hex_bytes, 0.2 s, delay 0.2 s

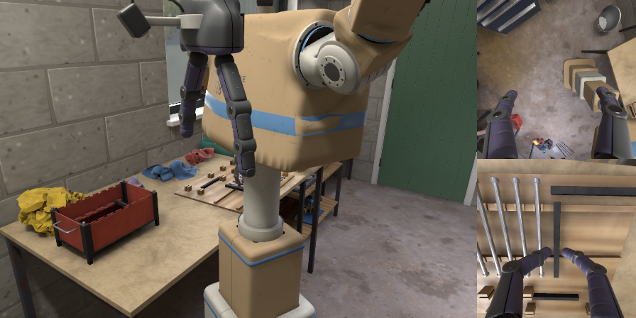R 20 607 1402, 0 100 -1, -53 -1 -85, 16, tips 0 -16 146, 0 16 147. L -28 112 368, 0 100 0, -50 0 87, 126, tips 0 75 146, 0 -74 147. Base. Camera 672, 0 34 94, 100 -1 0

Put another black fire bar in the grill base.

7FC8057FF800800800E088008008008008008008087FF802800800800000800800800800800800800800800
